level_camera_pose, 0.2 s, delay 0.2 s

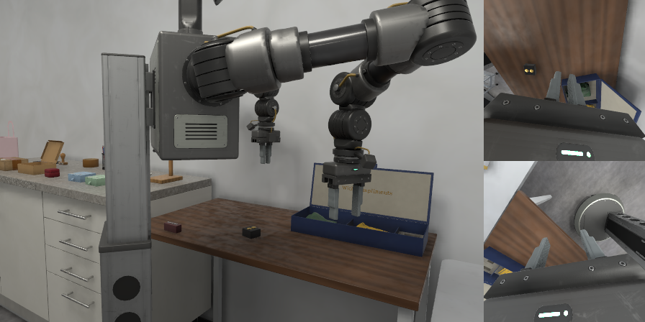R 249 219 820, 0 100 0, -89 0 -46, 60. L 96 168 1402, 0 100 0, 84 0 54, 15. Base. Camera 420, 0 12 99, 100 -2 0
R562555455500600500411500454060 L524542601500600500584500554015 B500500500

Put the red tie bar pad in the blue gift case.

B500500617
